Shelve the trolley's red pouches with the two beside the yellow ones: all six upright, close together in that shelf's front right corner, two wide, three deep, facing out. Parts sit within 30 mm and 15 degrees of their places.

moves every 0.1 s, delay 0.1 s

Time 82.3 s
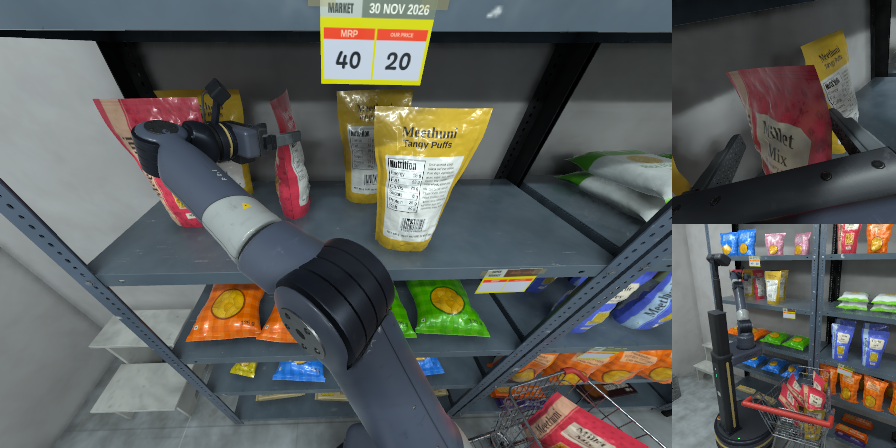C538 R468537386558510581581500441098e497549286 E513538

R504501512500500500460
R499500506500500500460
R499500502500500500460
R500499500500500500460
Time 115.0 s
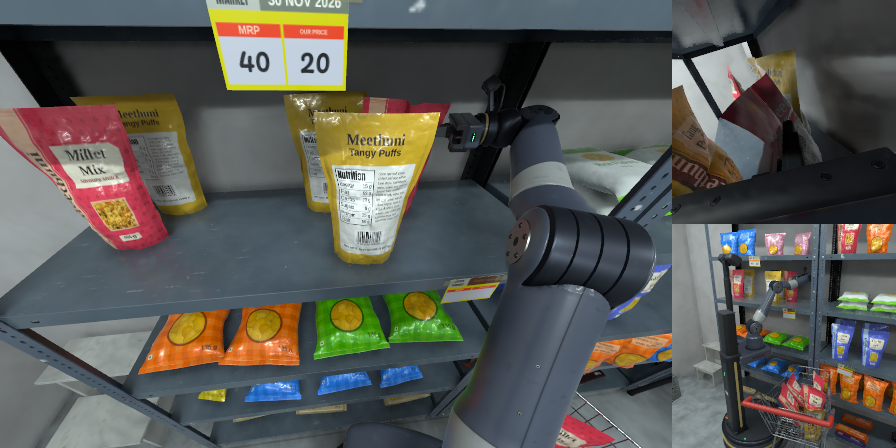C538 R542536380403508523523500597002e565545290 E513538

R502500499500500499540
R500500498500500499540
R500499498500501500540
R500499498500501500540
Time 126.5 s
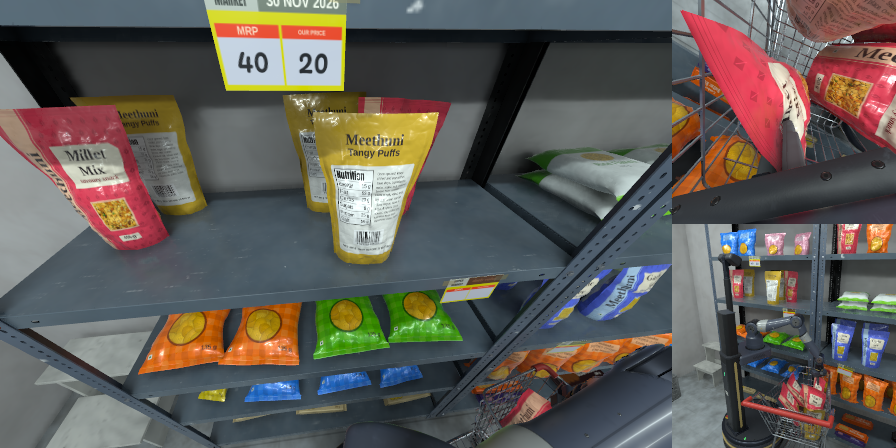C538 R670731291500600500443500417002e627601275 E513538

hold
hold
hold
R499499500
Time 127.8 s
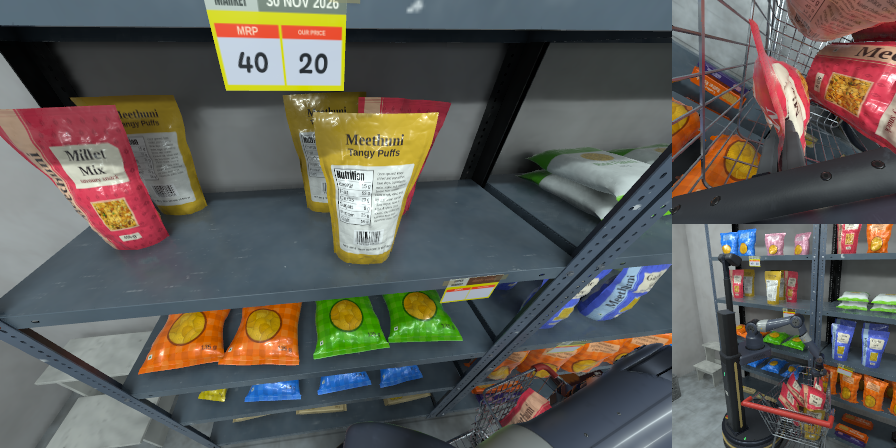C538 R670731292500600500444500417002e627601275 E513538

R499496500
R499491500
R500484500
R500479499
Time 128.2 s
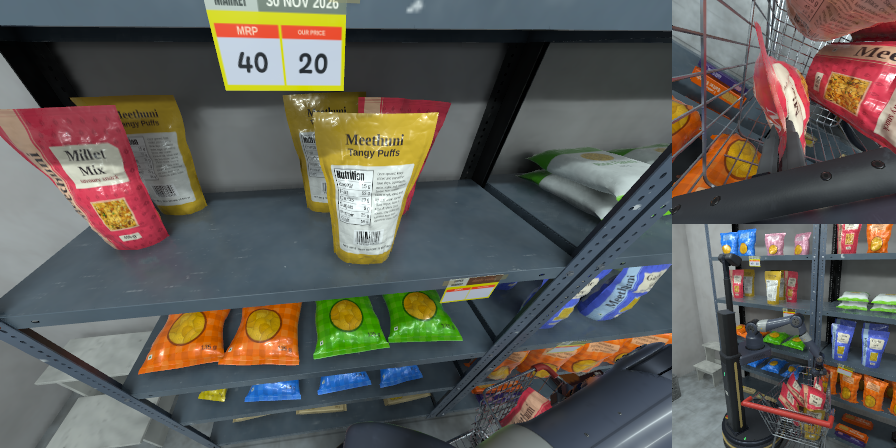C538 R670729292500600500443500418002e627599275 E513538

R500471499500501500500
R500463499
R499455498
R498451496
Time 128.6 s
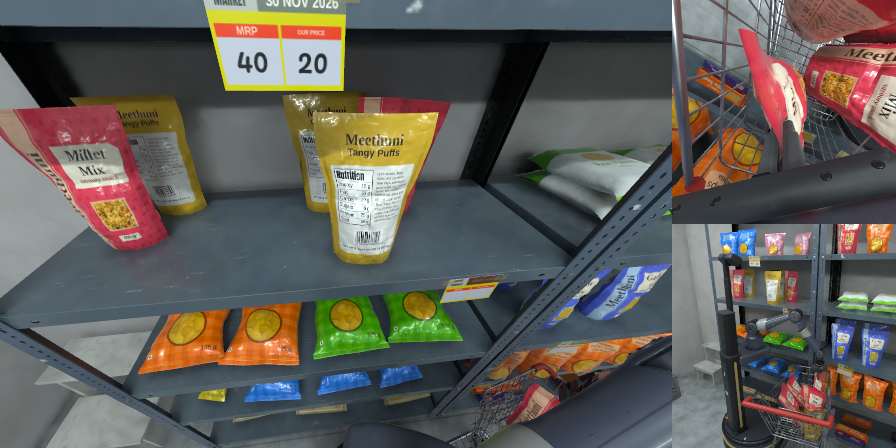C538 R670716291500600500443500418002e623586273 E513538

R493446492501499499500
R489442490502498499500
R485439492503497498500
R483438496505496497500
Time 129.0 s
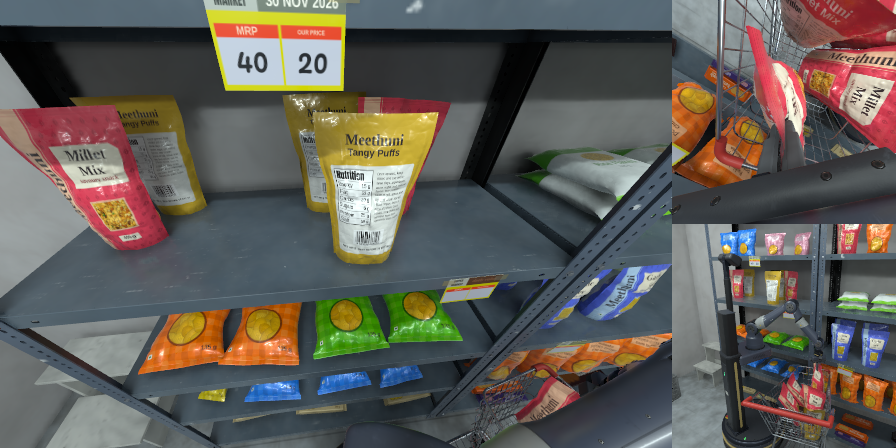C538 R667695289501600502444502417002e616571269 E513538

R481438500506496496500
R481438502507495496500
R480439504508495496500
R479438505509495495500
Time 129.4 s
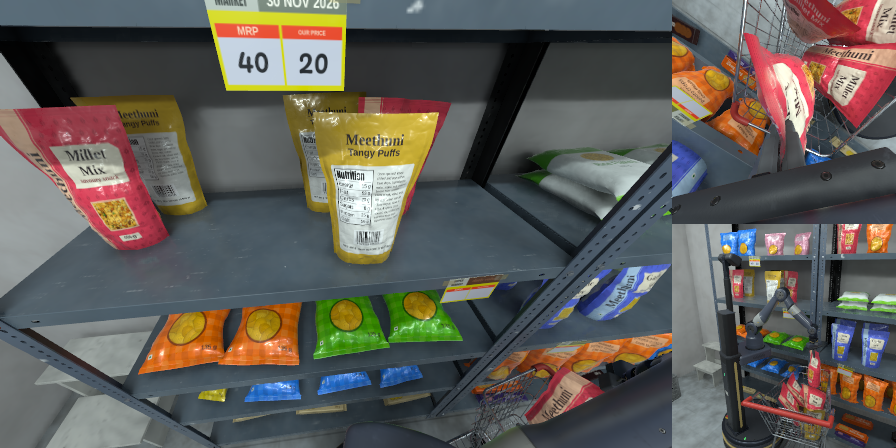C538 R660669288507599511450513414002e600550262 E513538

R479438506510494495500
R479438507511494495500
R479440508511494495500
R478440508512493495500
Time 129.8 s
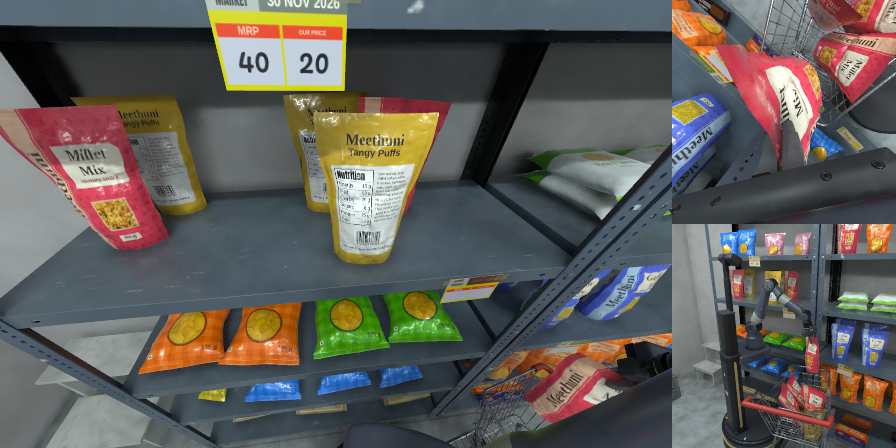C538 R651642291513596526459529414002e578536254 E513538

R478439508513493495500
R478438509513493496500
R479439509513492496500
R479437509515492496500
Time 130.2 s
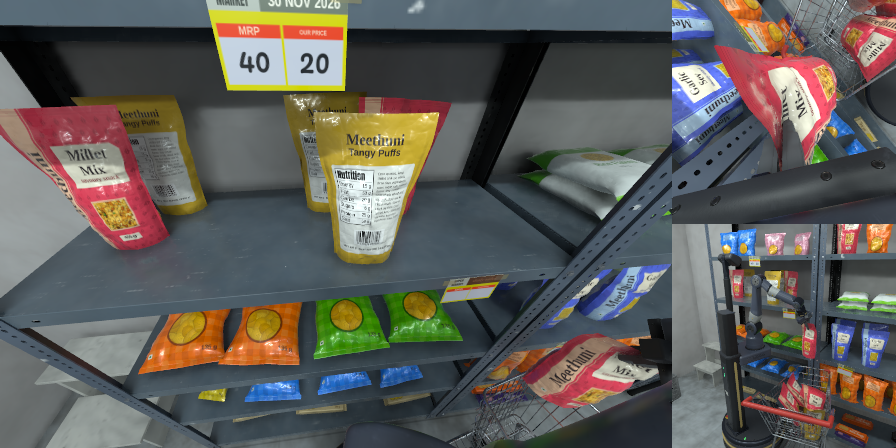C538 R642616294516589544470546417002e558530247 E513538

R479436509516491496500
R479437509516491496500
R478437509516491497500
R477437508517490497500
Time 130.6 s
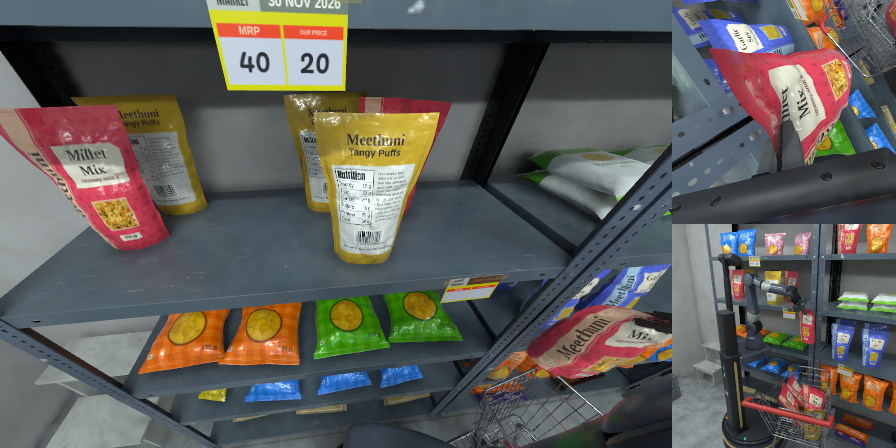C538 R632589298514576564484565426002e542529243 E513538

R477437508518490498500
R475437507518490498500
R473439506518490499500
R472442506517491500500
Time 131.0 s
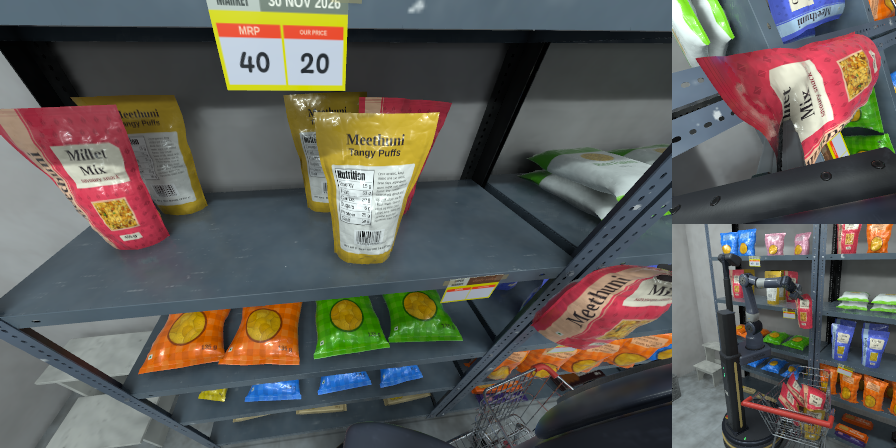C538 R621561301506557582496582443002e534530242 E513538

R473447505516492500500
R473454503515493500500
R476461502513495501500
R479466502511496501500
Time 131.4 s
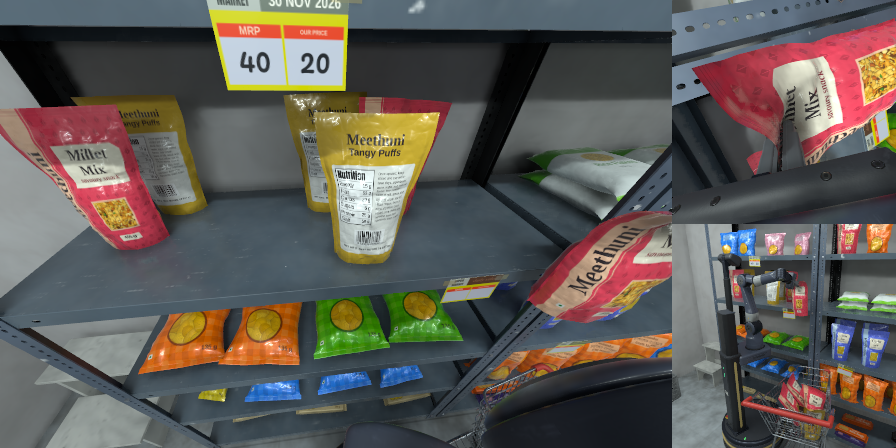C538 R609539303496537593502593463002e528530242 E513538

R484473501509496500500
R487479501508497500500
R491485500506498501500
R494490500504498501500
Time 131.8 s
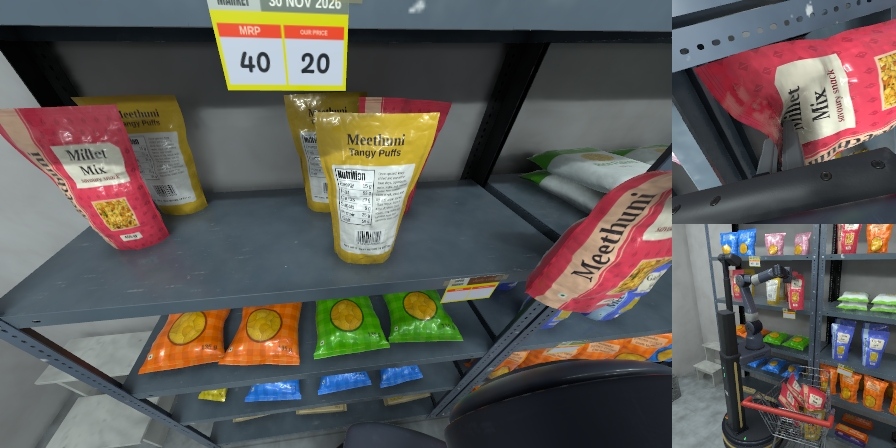C538 R601526304490523597502597477002e524531242 E513538

R498495500502499500500
hold
hold
hold
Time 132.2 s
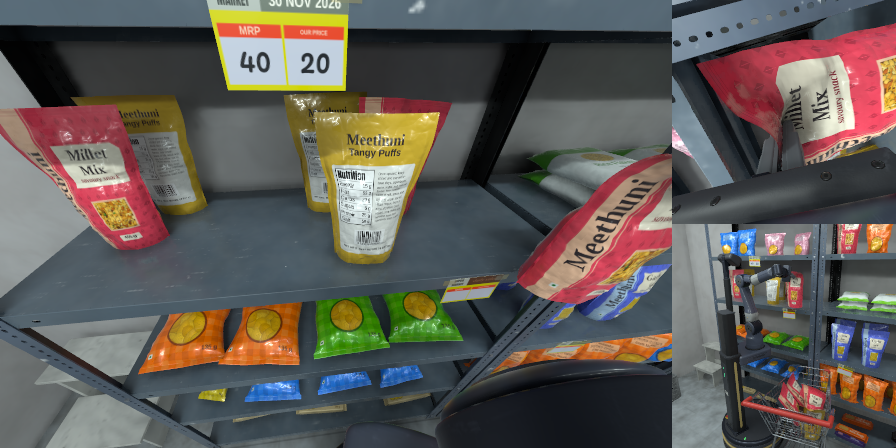C538 R600524303489522597503598479002e524531242 E513538

R500499500501500500500
hold
hold
hold
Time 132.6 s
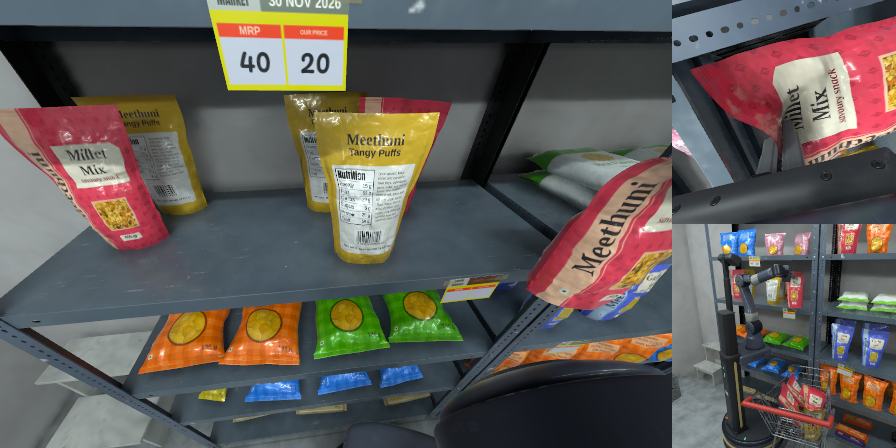C538 R600524304489521597503598479002e524531242 E513538

hold
hold
hold
hold
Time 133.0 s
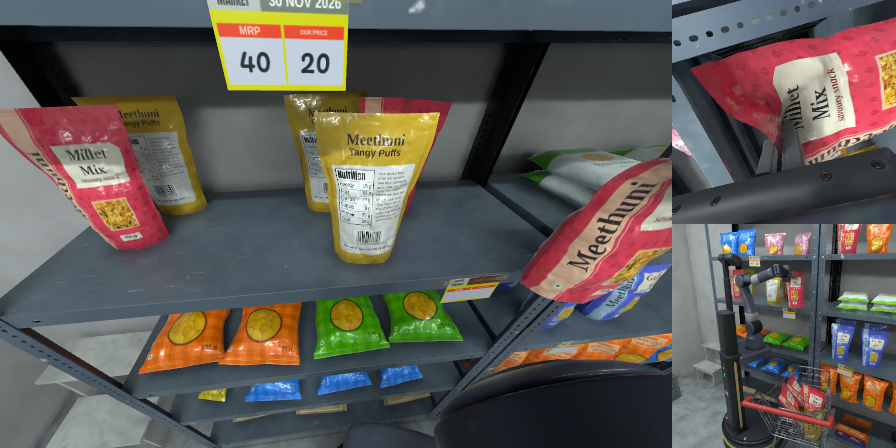C538 R600524304489521597503598479002e524531242 E513538

hold
hold
hold
hold
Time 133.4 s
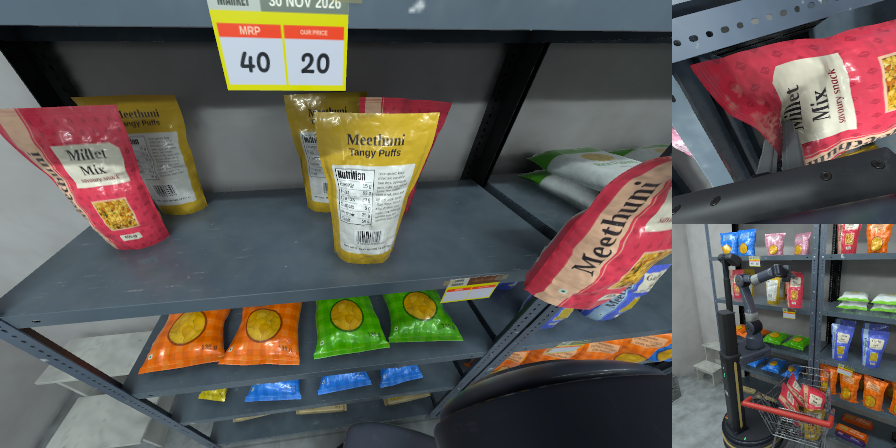C538 R600524304489521597503598479002e524531242 E513538

hold
hold
hold
hold
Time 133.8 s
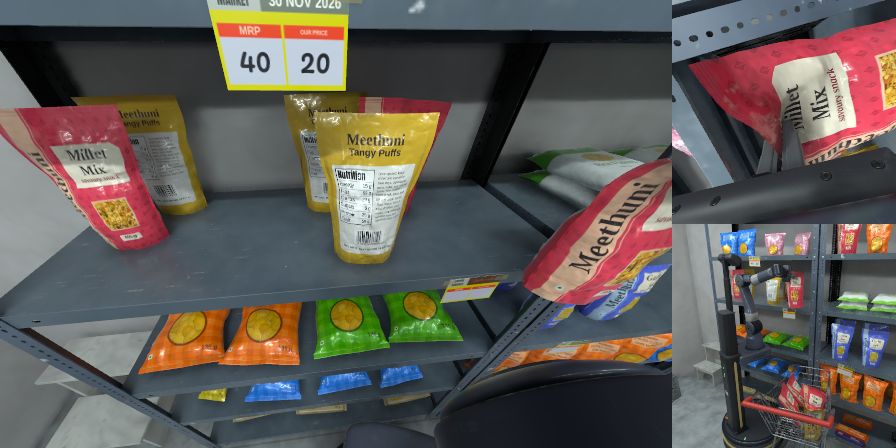C538 R600524304489521597503598479002e524531242 E513538

hold
hold
hold
hold
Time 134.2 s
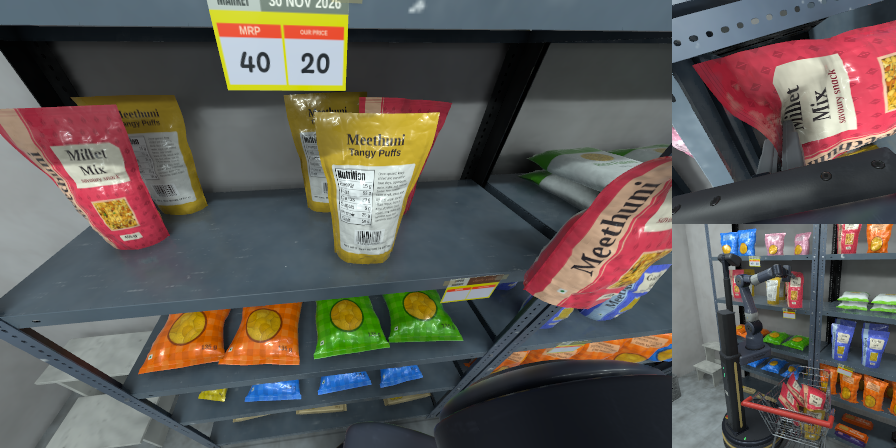C538 R600524304489521597503598479002e524531242 E513538

hold
hold
hold
hold
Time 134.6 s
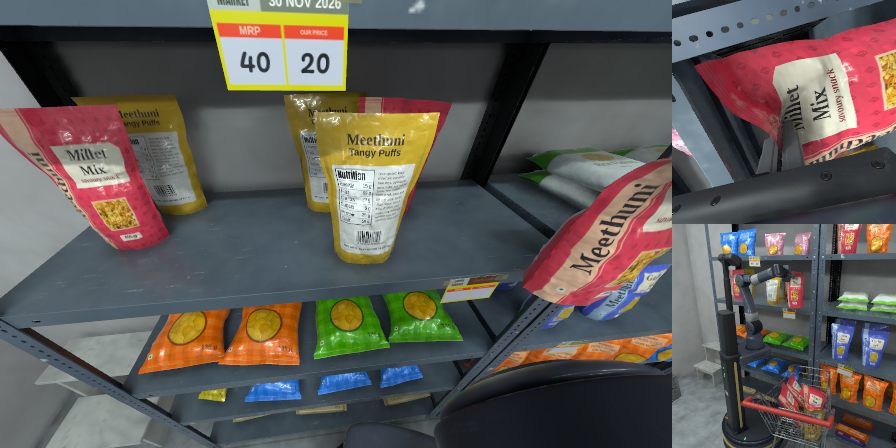C538 R600524304489521597503598479002e524531242 E513538

hold
hold
hold
hold
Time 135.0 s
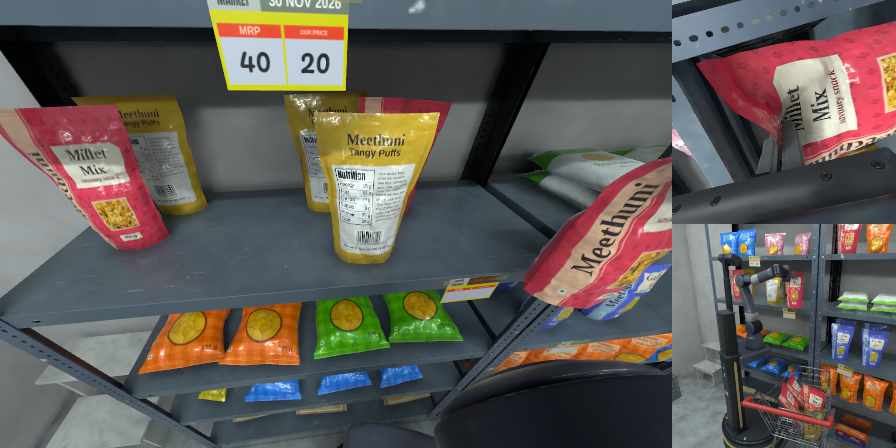C538 R600524304489521597503598479002e524531242 E513538

hold
hold
hold
hold
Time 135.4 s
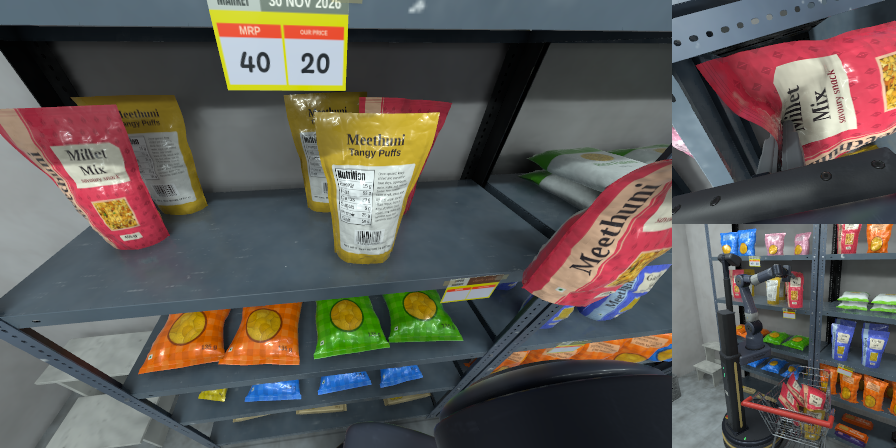C538 R600524304489521597503598479002e524531242 E513538

hold
hold
hold
hold
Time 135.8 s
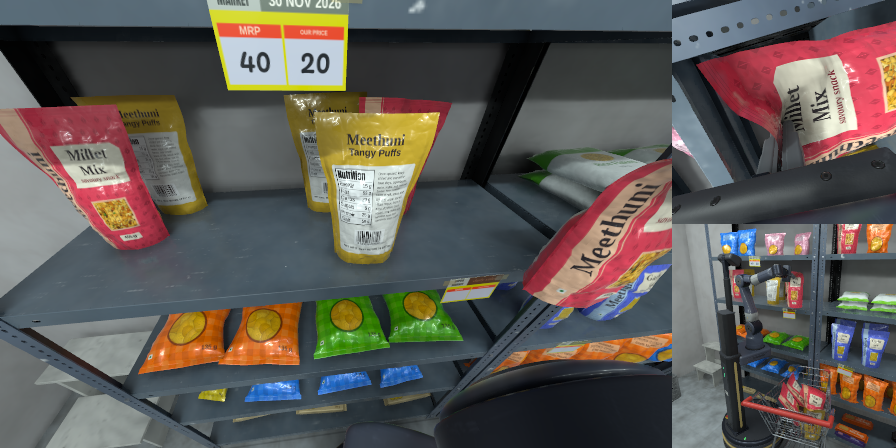C538 R600524304489521597503598479002e524531242 E513538

hold
hold
hold
hold
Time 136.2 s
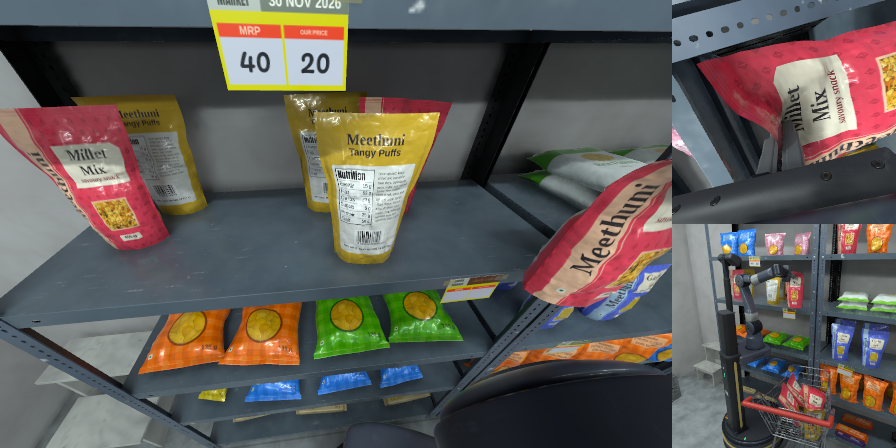C538 R600524304489521597503598479002e524531242 E513538

hold
hold
hold
hold
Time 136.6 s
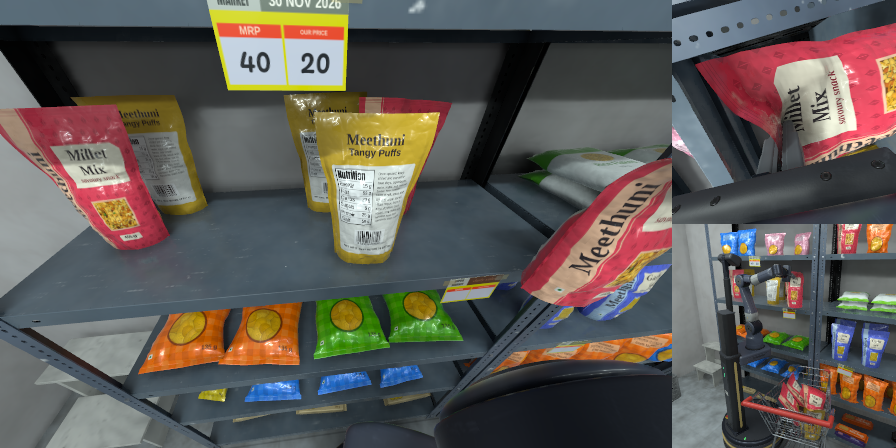C538 R600524304489521597503598479002e524531242 E513538

hold
hold
hold
hold
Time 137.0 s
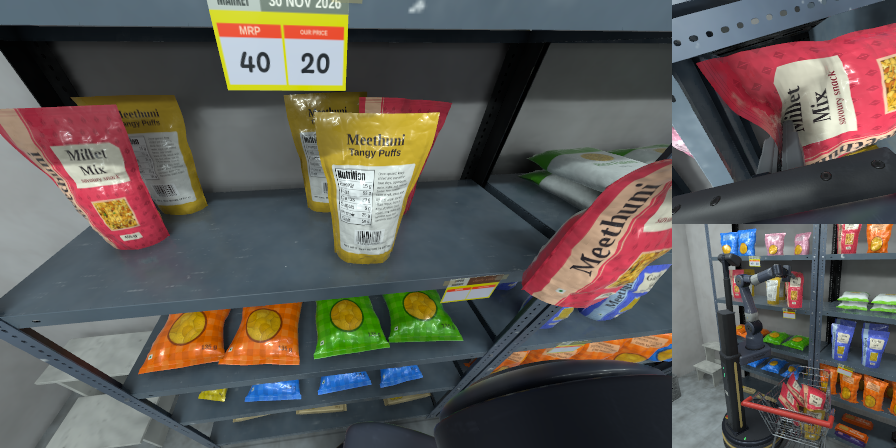C538 R600524304489521597503598479002e524531242 E513538

hold
hold
hold
hold
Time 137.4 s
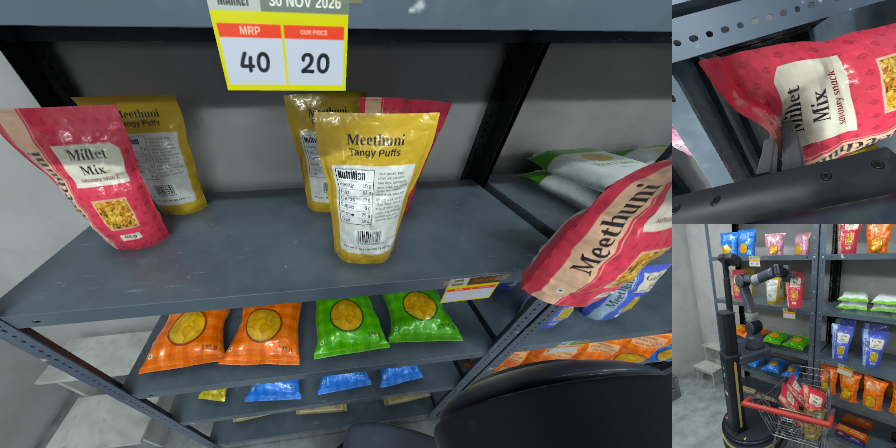C538 R600524304489521597503598479002e524531242 E513538

hold
hold
hold
hold
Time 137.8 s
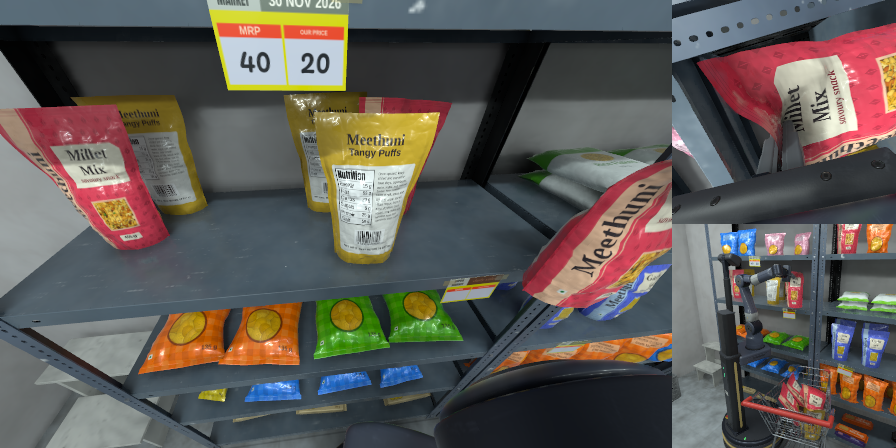C538 R600524304489521597503598479002e524531242 E513538

hold
hold
hold
hold
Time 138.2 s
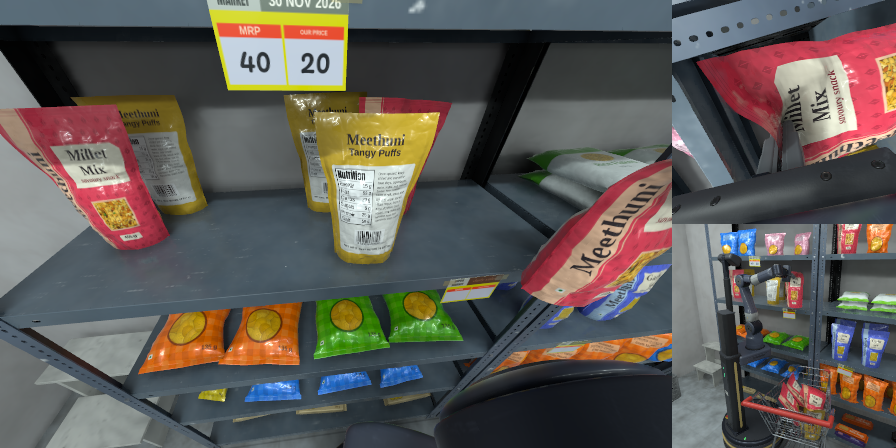C538 R600524304489521597503598479002e524531242 E513538

hold
hold
hold
hold
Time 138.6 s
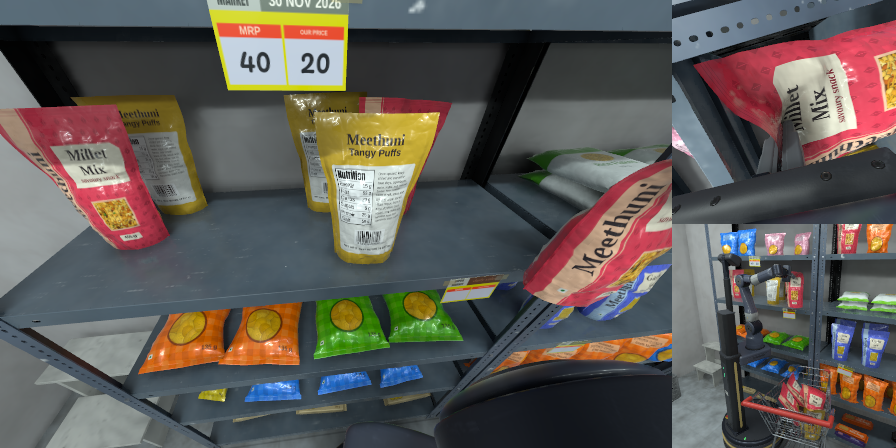C538 R600524304489521597502598479002e524531242 E513538

hold
hold
R500500503
R499500506501501500500
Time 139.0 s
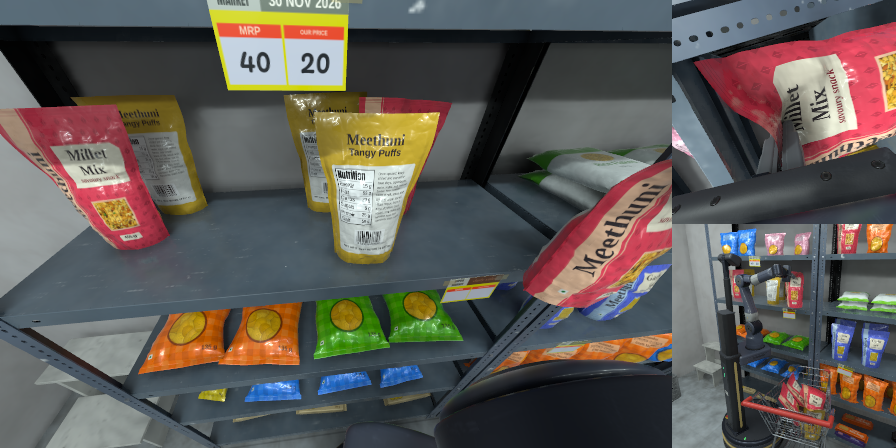C538 R600524304489521597503598479002e524531242 E513538

R497499511
R496499515501502500500
R495500521501502500500
R494500526501502500500
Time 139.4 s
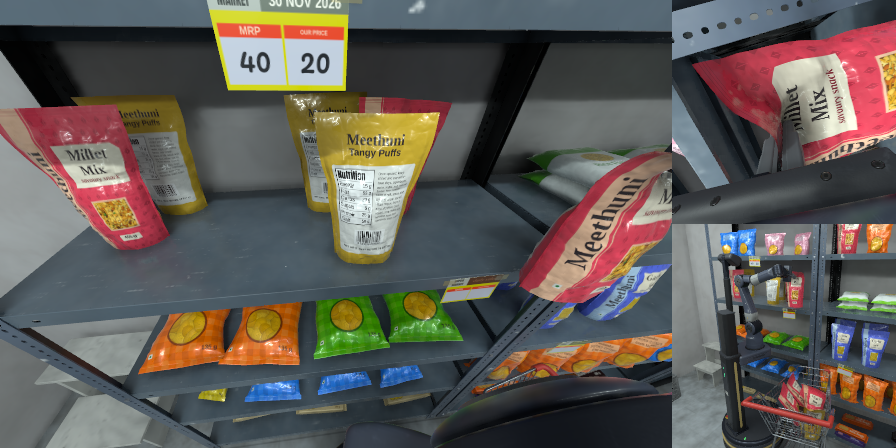C538 R598524308490521597502598479002e522532240 E513538

R495499532
R496498537
R497499541
R496499544
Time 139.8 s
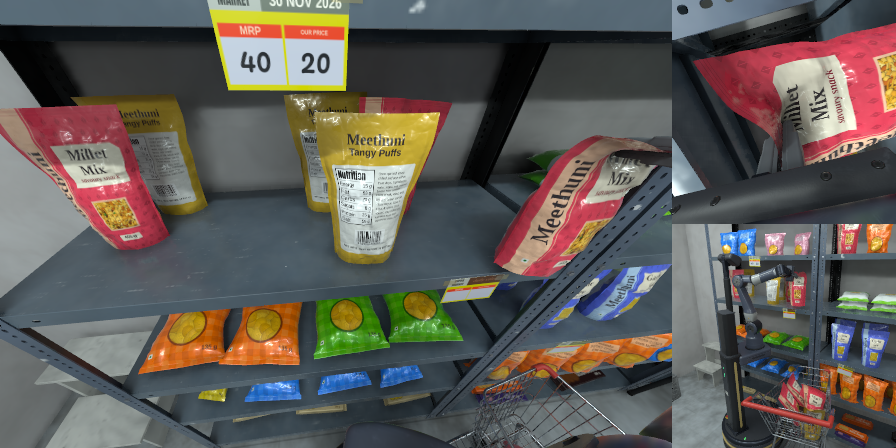C538 R596524322492521597501598479002e524532235 E513538

R496498545
R496498546
R496498544
R496498543
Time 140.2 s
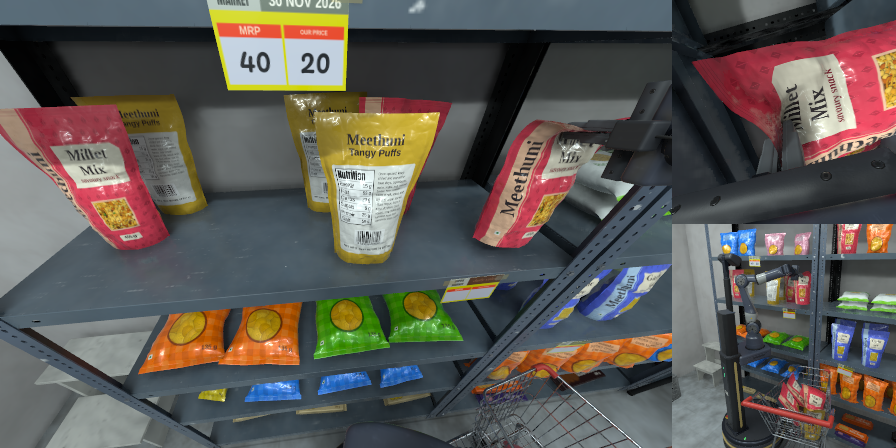C538 R593524345492521597501598479002e535530235 E513538

R496498542
R497498540
R497498538
R498499534
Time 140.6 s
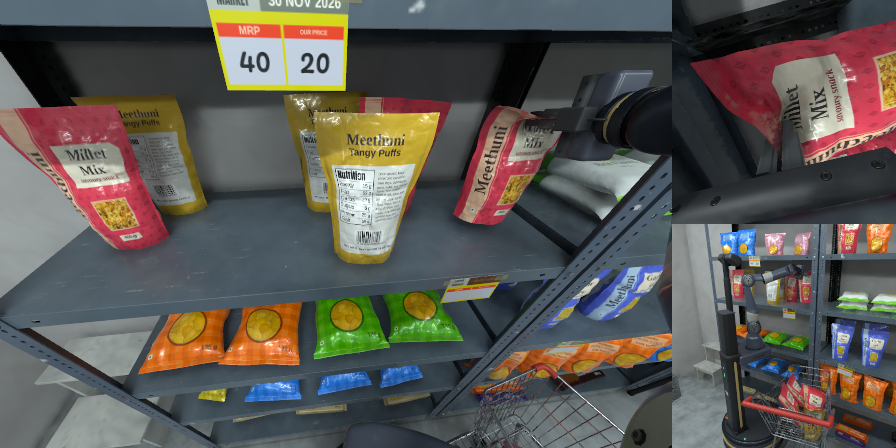C538 R591524361492521597501598479002e542529240 E513538

R499500529
R500501525
R501500520
R500500515
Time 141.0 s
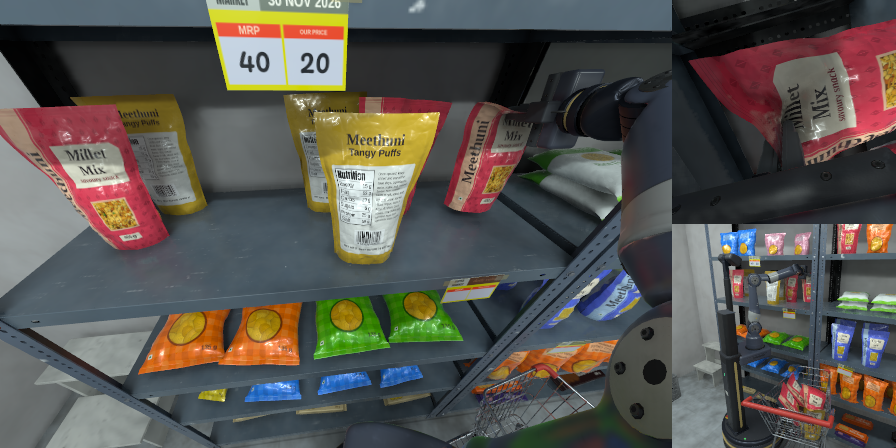C538 R590525376492521597501598479002e549529250 E513538

R500501509
R500503504
R500502501
R500501500
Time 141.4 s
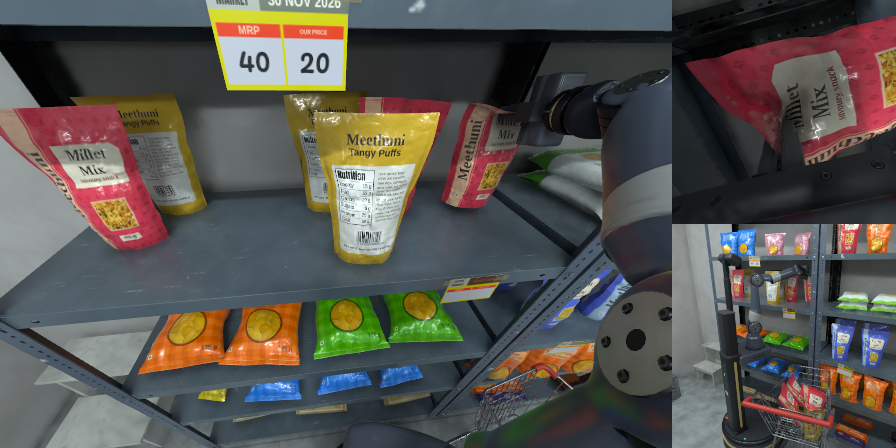C538 R590527380492521598501598479002e550530252 E513538

R500500499
hold
hold
hold
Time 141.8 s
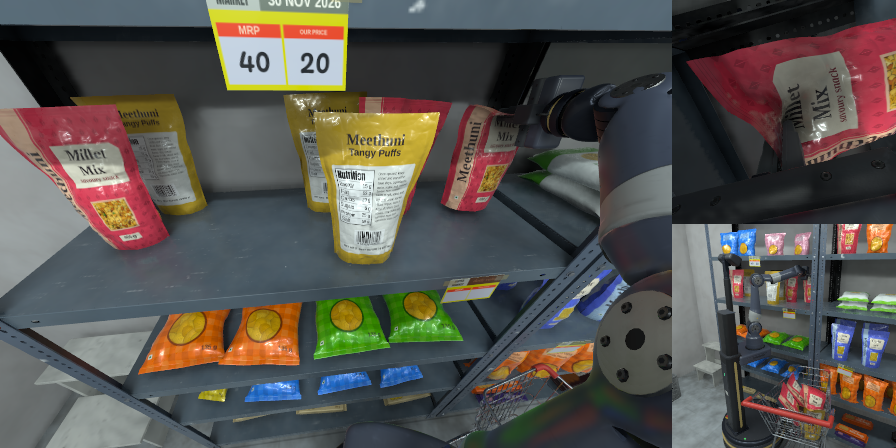C538 R590527380492521598501598479002e550530252 E513538

hold
hold
R501499498
hold
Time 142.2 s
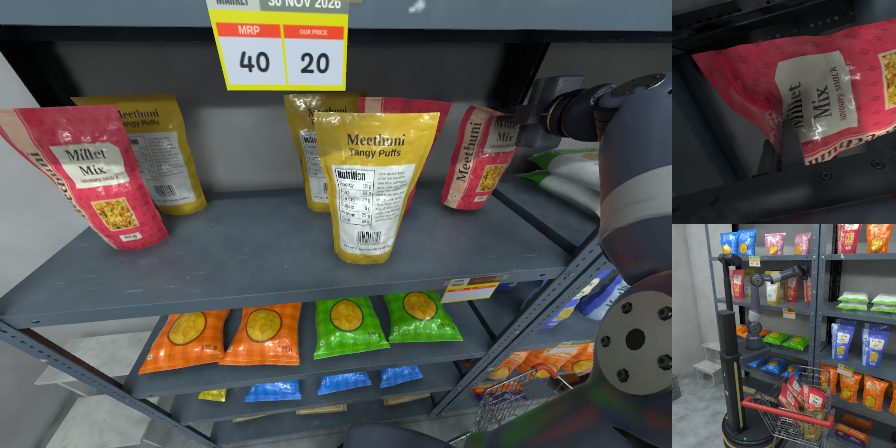C538 R590527380492521598501598479002e550530252 E513538

hold
hold
hold
hold
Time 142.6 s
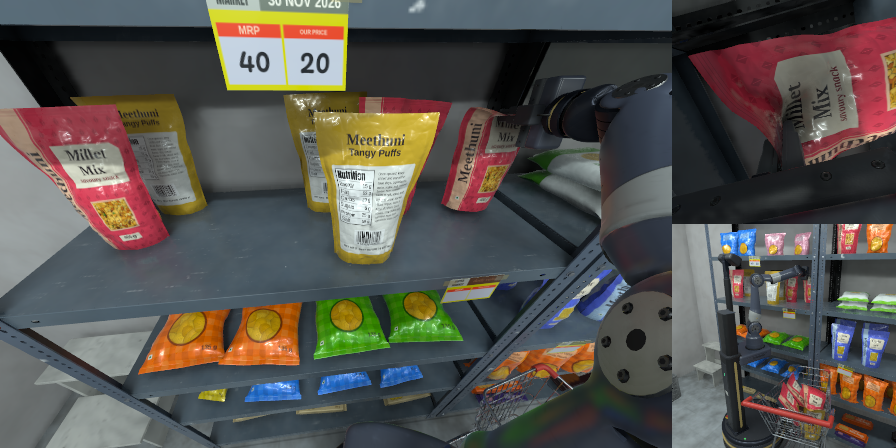C538 R591527379492521598501598479002e550530252 E513538

R500500499
R500503499
R500504499
R500504499
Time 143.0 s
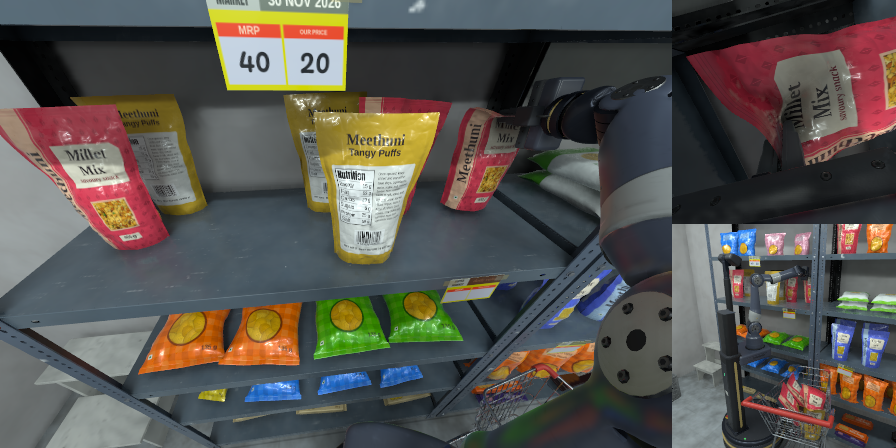C538 R591528380492521598501598479002e550530252 E513538

R500504499
R500505499
R500504498
R500504498
